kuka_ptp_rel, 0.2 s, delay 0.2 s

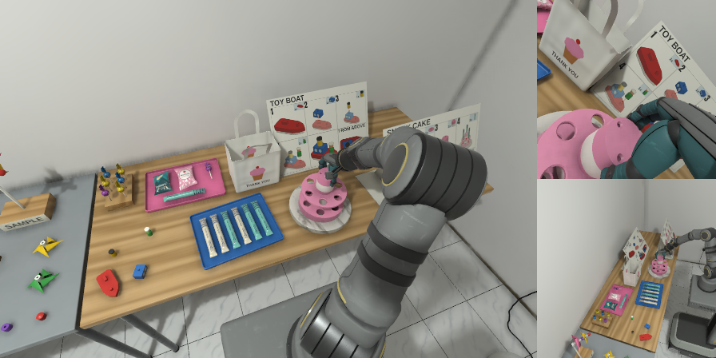R joints 59 27 25 109 33 18 -66, 474 -224 167, 0 0 -100, 100 -4 0, 51, tips 11 7 104, 18 71 105, 4 70 105. Torso joints 566. Base. Camera 13 132 776, 63 -22 -75, -33 -94 0

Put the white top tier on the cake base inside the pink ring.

PTP_REL {A1 -23.32, A2 0.66, A3 -22.33, A4 0.77, A5 -7.62, A6 -0.88, A7 23.64}
GRIP(36.1)
